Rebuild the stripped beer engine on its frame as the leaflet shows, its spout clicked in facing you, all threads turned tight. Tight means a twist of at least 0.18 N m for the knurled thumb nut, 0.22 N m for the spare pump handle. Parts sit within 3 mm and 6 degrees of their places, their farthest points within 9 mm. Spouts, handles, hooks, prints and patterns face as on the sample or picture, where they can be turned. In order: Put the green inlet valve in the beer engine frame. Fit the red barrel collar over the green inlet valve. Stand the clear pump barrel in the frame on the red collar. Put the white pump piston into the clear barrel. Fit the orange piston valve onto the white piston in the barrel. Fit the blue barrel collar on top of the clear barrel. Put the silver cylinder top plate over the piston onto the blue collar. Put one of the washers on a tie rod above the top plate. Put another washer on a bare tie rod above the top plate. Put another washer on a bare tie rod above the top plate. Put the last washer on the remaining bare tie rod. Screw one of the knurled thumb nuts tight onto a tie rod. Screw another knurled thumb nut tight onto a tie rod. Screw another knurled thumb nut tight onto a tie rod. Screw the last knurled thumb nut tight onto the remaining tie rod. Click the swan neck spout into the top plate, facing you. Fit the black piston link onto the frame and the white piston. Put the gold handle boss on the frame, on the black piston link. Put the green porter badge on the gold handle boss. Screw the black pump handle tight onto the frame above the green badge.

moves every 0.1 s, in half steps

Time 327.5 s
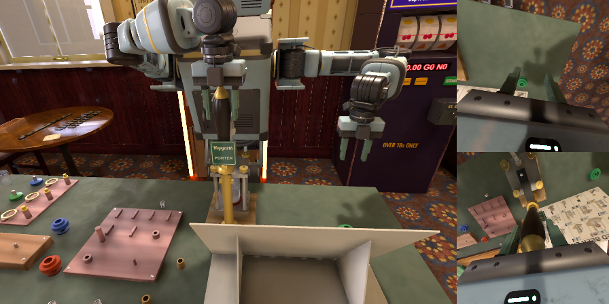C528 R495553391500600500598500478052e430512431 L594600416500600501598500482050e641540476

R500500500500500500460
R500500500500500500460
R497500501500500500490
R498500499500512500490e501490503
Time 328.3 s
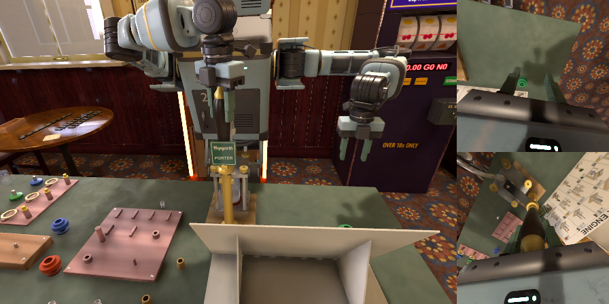C528 R494553391500600500572500430040e430510432 L594600416500600501598500482050e641540476

R500500500500602500500
R503500499500602500500e506480508
R503500499500602500500
R503500499500602500500
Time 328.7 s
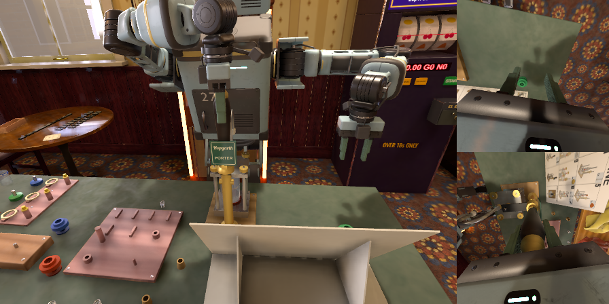C528 R494553392499600500493500400040e430506433 L593600416500600501598500482050e641540476

R503500497500602500500
R503500497500602500500e508482509
R501502496500604500500
R502502494500604500500
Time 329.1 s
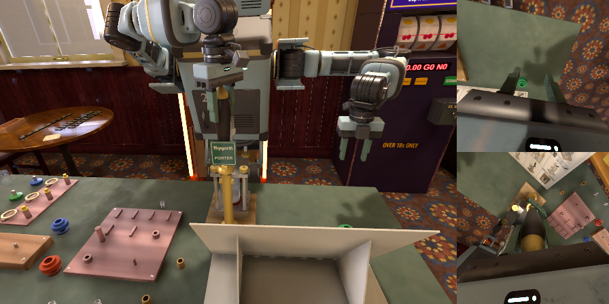C528 R494553392499600500432499427040e431502435 L594600417500600501598500482050e641540476

R502502494498602499500e509476511
R502502494498602499500
R500502494500602500500
R500502494500604500500
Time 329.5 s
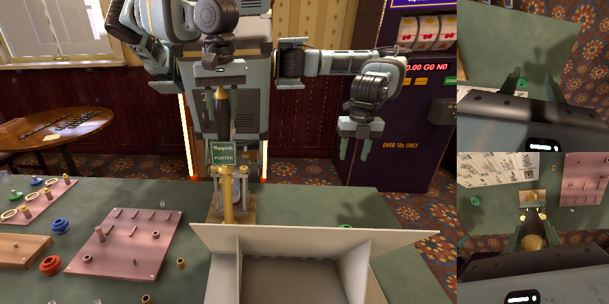C528 R495553392499600500400499505040e433498437 L594600417500600501598500482050e641540476

R500502494499604502500
R498502493499602502500
R498502495499602502500e516476516
R498502495499604502500
